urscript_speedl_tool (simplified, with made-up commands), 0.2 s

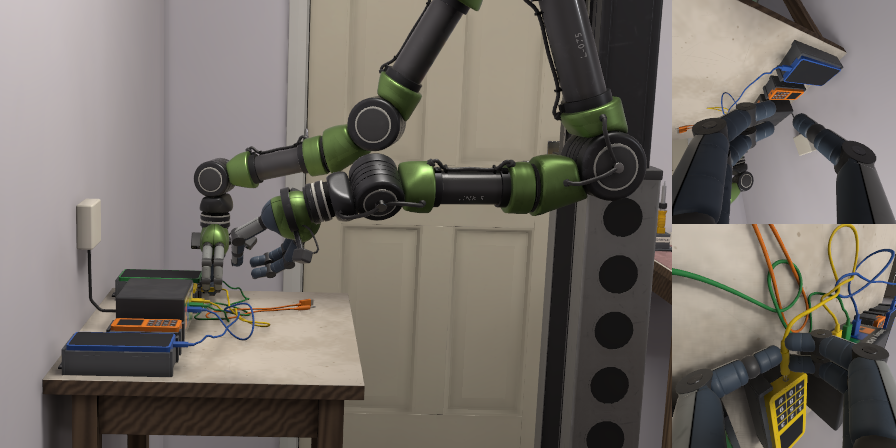R -226 493 1969, 4 77 -64, 7 -64 -77, 2, tips 0 -10 128, 12 9 130, -12 10 131. L -121 335 1543, -58 70 42, -80 -37 -48, 17, tips 0 17 146, 12 -16 147, -12 -17 147. Base. Camera 1347, 1 17 98, 100 -3 0

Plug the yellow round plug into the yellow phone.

right: speedl(in_tool([-0.020, 0.003, -0.001, 0.00, 0.00, 0.00]), a=5)
right: rq_move(255)
right: set_thumb([0.000, 0.000, 0.000])
right: set_index([0.000, 0.000, 0.000])
right: set_middle([0.000, 0.000, 0.000])
left: speedl(in_tool([0.001, -0.001, -0.002, 0.00, 0.00, 0.00]), a=5)
left: rq_move(221)
left: set_thumb([0.000, 0.000, 0.000])
left: set_index([0.000, 0.000, 0.000])
left: set_middle([0.000, 0.000, 0.000])
set_base([0.000, 0.000, 0.00])
